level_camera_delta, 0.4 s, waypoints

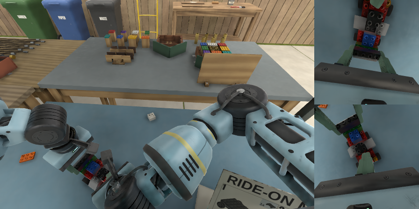R -146 465 138, -47 76 45, 68 -1 73, 0. L -244 459 184, 0 100 1, -47 1 -89, 63. Base. Head -7 46. Camera 1297, 0 72 70, 100 0 0

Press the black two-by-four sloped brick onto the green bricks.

R500502500500500500501 L501506501500500500490 E501500
